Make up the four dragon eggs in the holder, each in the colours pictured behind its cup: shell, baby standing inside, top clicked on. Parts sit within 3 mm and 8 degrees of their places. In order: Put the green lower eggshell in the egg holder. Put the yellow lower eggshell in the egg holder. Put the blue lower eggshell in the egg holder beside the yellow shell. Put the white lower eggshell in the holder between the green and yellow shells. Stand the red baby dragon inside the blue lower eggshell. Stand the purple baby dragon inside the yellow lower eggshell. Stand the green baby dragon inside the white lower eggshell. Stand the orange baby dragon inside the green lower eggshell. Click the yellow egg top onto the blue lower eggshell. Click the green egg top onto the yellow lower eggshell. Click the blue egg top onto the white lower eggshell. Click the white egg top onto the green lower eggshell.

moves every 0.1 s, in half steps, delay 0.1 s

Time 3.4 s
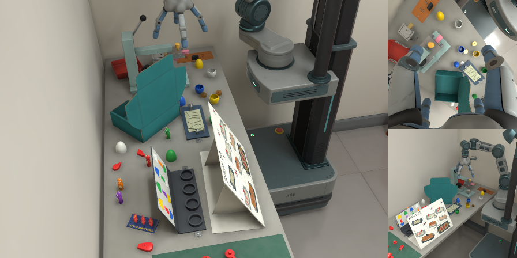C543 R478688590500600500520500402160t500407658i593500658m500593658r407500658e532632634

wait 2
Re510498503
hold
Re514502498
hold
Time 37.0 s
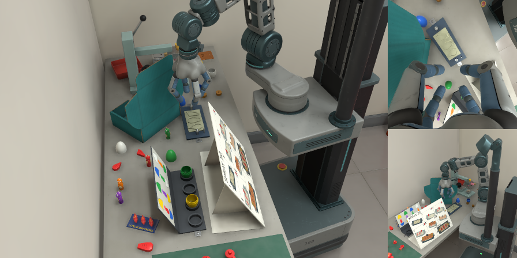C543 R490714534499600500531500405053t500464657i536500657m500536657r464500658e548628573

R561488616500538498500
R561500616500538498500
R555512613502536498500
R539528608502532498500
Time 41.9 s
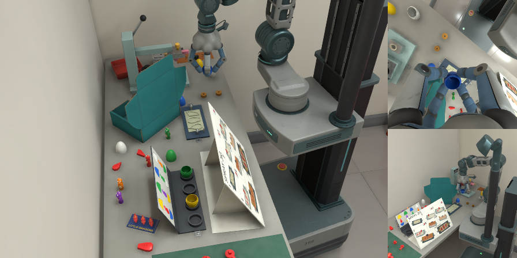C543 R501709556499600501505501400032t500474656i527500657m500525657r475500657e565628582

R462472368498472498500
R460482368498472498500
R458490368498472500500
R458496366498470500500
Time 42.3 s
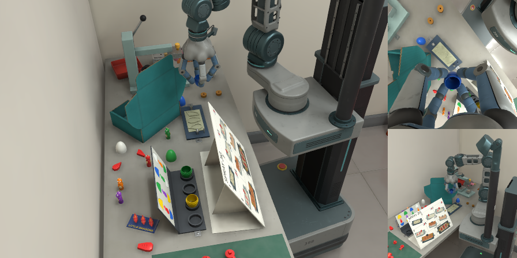C543 R493703529500600501525501403032t500474656i527500657m500525657r475500657e546628571

R462504366498470502500e424518414
R464510367500472502500
R472520368498472502500
R474526364498472500500
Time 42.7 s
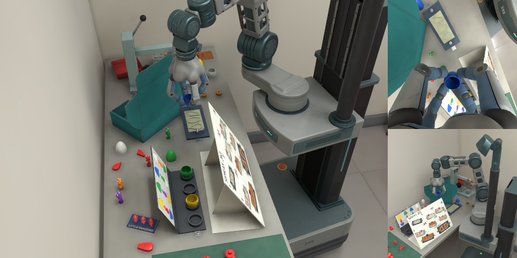C543 R485704501500600501545501411032t500474656i527500657m500525657r475500657e530632552

R486534367498472502500
R496538369498472502500
R503546371498474502500
R509552372498476502500
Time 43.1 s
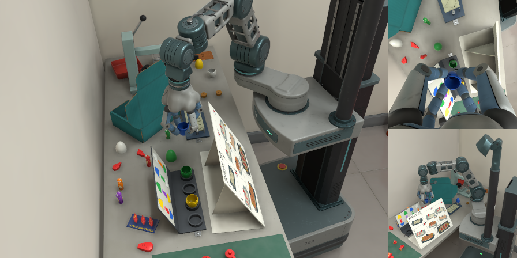C543 R483711473500600501562500421032t500474656i527500657m500525657r475500657e519639531

R519556375498478502500e478548401
R525560378500478502500
R526562384500480500500
R525562390498482500500
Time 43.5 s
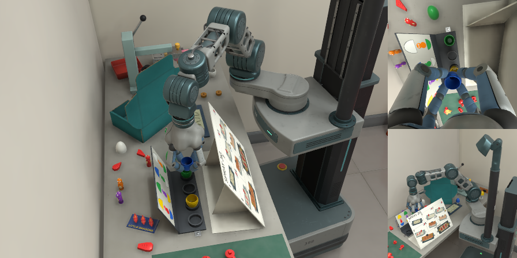C543 R487723447500600501574501433032t500474656i527500657m500525657r475500657e515649509

R519552412498484502500
R512536435498486502500
R504518464498492502500
R499506488498496500500
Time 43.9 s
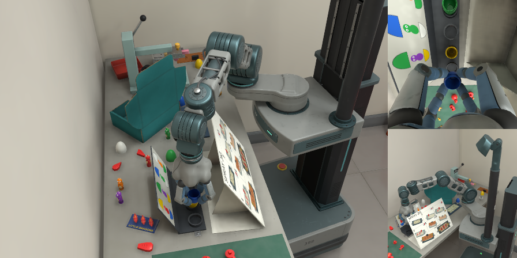C543 R490733430500600501581501441032t500474656i527500657m500525657r475500657e515656496

hold
hold
hold
R500528502
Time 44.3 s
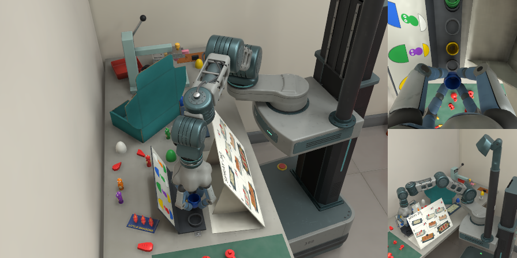C543 R490733429500600500582500442032t500474656i527500657m500525657r475500657e514656496

R500556502
R500574500
R500574500
R500560500e497528494
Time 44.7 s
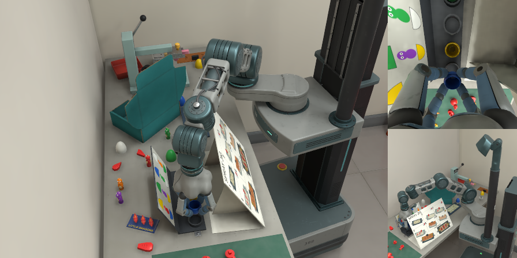C543 R490745429500600501582500442032t500474656i527500657m500525657r475500657e514660494

R500540502
R500520500t500506498m501488494
R500512500
hold
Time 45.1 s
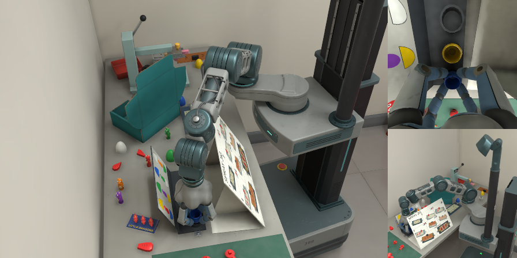C543 R490752429500600500582500442032t500474657i527500657m500525657r475500657e513663493

hold
hold
Rt500504499i492500497m500491497r509500497
Rt500502500i497500499m500497499r503500499
Rt500499500i501500500m500501500r499500500
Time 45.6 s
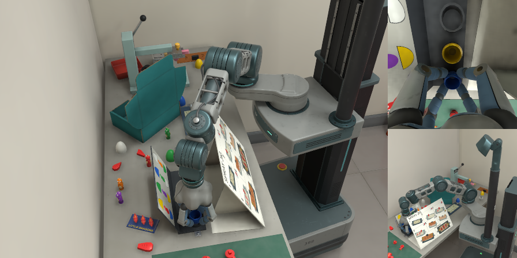C543 R490753429500600500581500442033t500473657i527500657m500526657r475500657e513663493

Rt500497500i503500500m500503500r497500500
Rt500495500i505500500m500505500r495500500
Rt500493500i507500500m500507500r492500500
Rt500495500i505500500
hold
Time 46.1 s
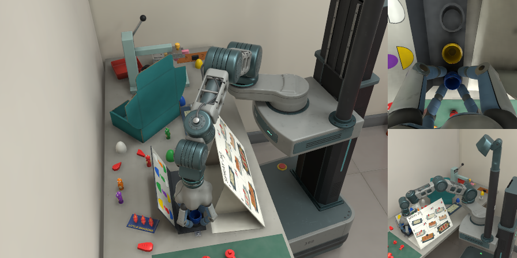C543 R490753429500600500581500442045t500467657i533500657m500532657r468500657e513663493

hold
R500498500
R500492500
R500474500
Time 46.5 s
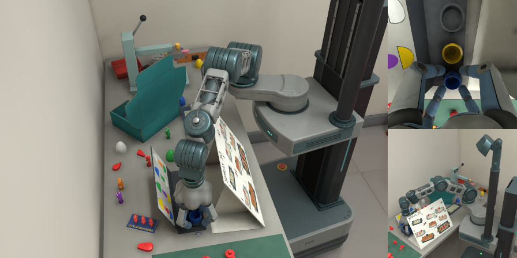C543 R490752429500600500581500442049t500466657i534500657m500534657r465500657e513663493

R498456504
R496454520500504500500
R491462541500506500500t500498500i502500500m500502500r499500500
R481466570500506500500
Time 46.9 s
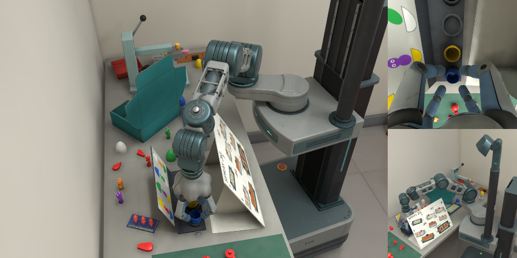C543 R489744433500600500580500440050t500465657i535500657m500534657r465500657e514658498

R474466596500508500500
R470468615500510500500e505460595
R469468623500510500500e510462598
R471468625502510498500e511464596
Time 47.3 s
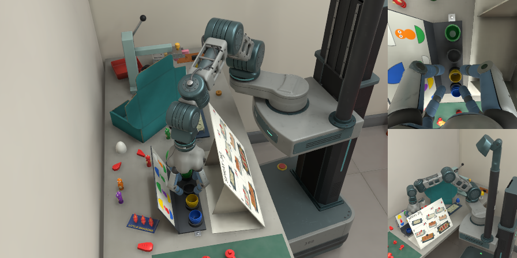C543 R483737456499600499576500435053t500464657i536500657m500536657r464500657e515649517

R473470626502510498500
R475472626502512500500
R478472628500512500500
R486472629500512498500
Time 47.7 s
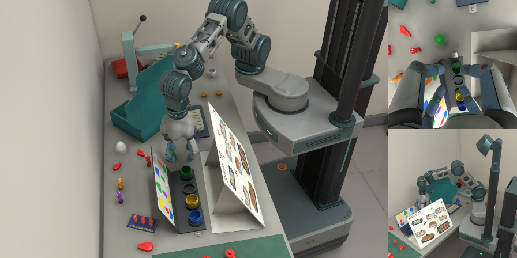C543 R478731482499600499570500429053t500464657i536500657m500536657r464500657e520641537

R495474628502514498500
R507474628502514500500
R519474625502514500500
R535476623502514498500
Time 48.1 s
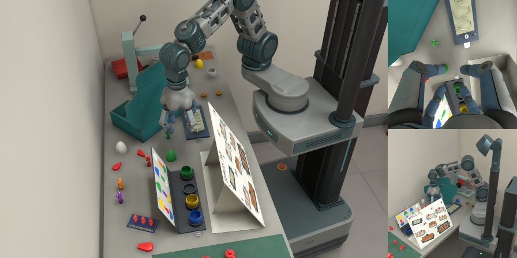C543 R479725509499600499563500422053t500464657i536500657m500536657r464500657e529634556

R550482619502514498500
R562490616502514498500
R569496613500516500500
R567504613500516500500
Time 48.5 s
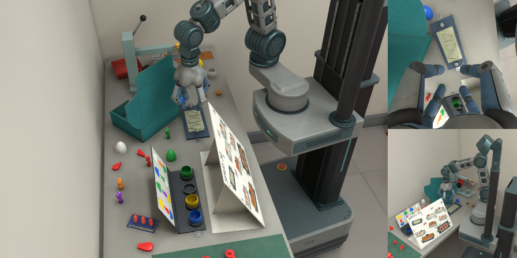C543 R491723534499600499554500416053t500464657i536500657m500536657r464500657e547629572

R565512615502514498500
R554520617502512498500
R544524620502514498500
R531528625500514498500
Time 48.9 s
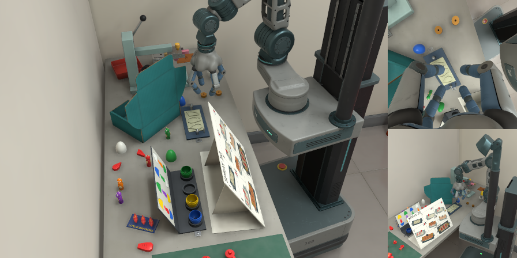C543 R503726559499600500546500411053t500464657i536500657m500536657r464500657e564628581

R523532626500512498500
R517534627502512500500
R511534626502512500500
R507536628502510500500e484510518
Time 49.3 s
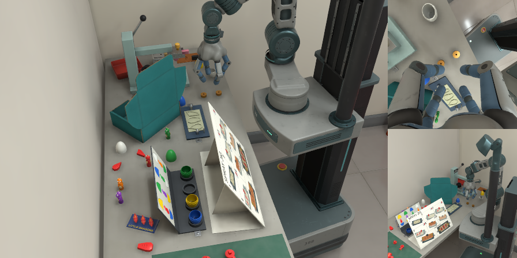C543 R508733585500600499537499407053t500464657i536500657m500536657r464500657e567628583

R501538627502510500500
R501540623502510500500
R492540614502508500500
R493534594502506500500
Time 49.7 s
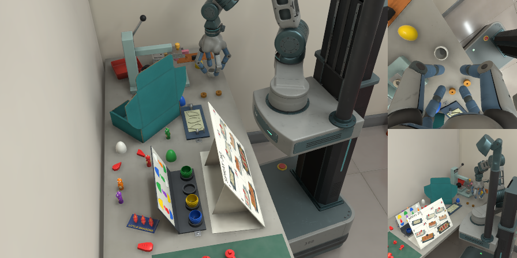C543 R508742611500600499531499405053t500464657i536500657m500536657r464500657e560632590

R494526568502506502500
R494516534
R495506509
hold
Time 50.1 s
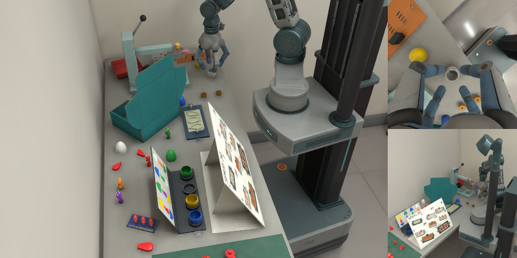C543 R507746620500600499529499404053t500464657i536500657m500536657r464500657e556634595

hold
hold
R498510500
R498522500
R500532500
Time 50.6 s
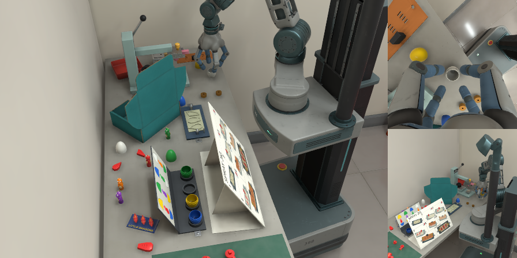C543 R507747620499600500529500404053t500464657i536500657m500536657r464500657e555634595

R500534500t500503500i497500500m500497500r503500500
R500528500t500502499i496500499m500496499r505500498
R500518500t500503500i497500500m500497500r502500500
Ri498500499m500497499r504500499
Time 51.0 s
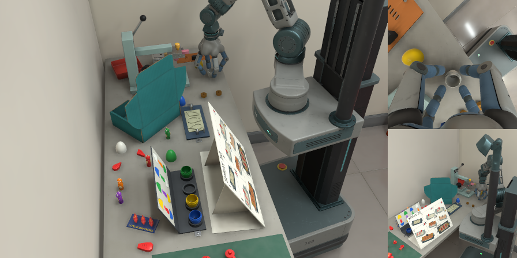C543 R507753620500600500529500404049t500466657i534500657m500534657r467500657e552636597

R500502500502500500500t500501501i500500501m500500501r499500501
Rt500501499i497500499m500497499r503500499
Rt500504500i498500501m500498501r503500501
Ri497500501m500496501
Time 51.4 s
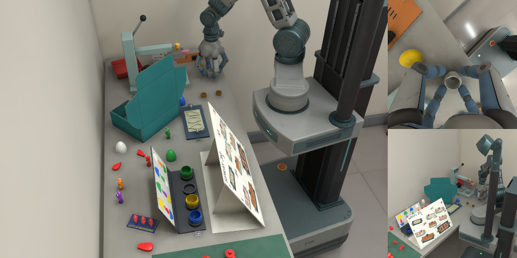C543 R507754620500600500529501404045t500468657i532500656m500532657r469500657e551636597

Rt500503501i498500501m500497501r503500501
Rt500504500i496500500m500496500r505500500
Rt500504500i495500500m500495500r505500500
Rt500505500i495500500m500495500r505500500
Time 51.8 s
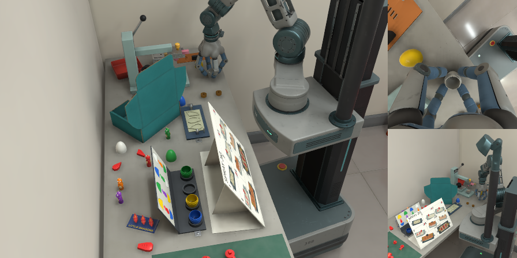C543 R507754620500600500529501404036t500472657i529500657m500528657r473500658e551636597

Rt500501500i499500500m500499500r502500500
Rt500503498i495500497m500494497r506500497
Rt500506497i490500495m500489495r511500495
Rt500507497i488500495m500487494r513500494
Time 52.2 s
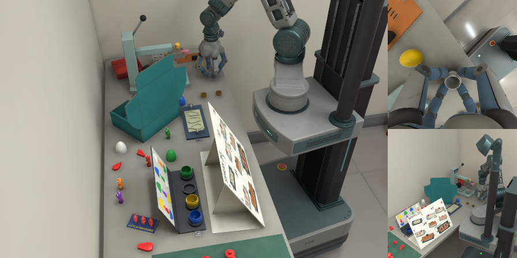C543 R507754620500600500529501404033t500474657i527500657m500526657r475500657e551636597

hold
Rm500489495
Rr511500495
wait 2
R500474500
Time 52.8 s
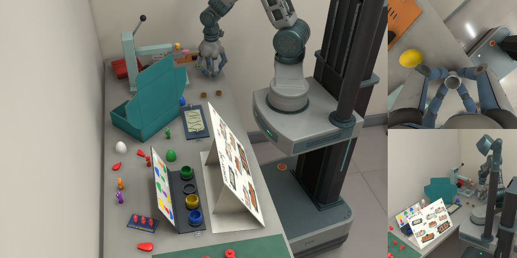C543 R507754620500600500529501404032t500474657i527500657m500526657r475500657e551636597

R500450496
R506440485500498500500
R510446467500494500500
R516446437498492498500
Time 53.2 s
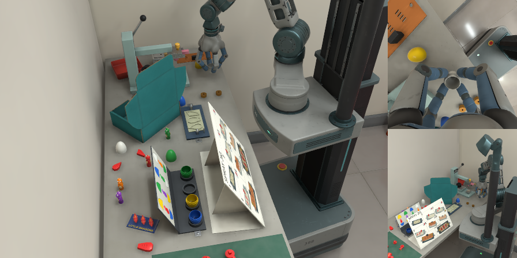C543 R508744618499600501530501405032t500474657i527500657m500526657r475500657e559632592

R519442412498490498500
R517442393500488500500
R510446382500488500500
R501450377498488498500
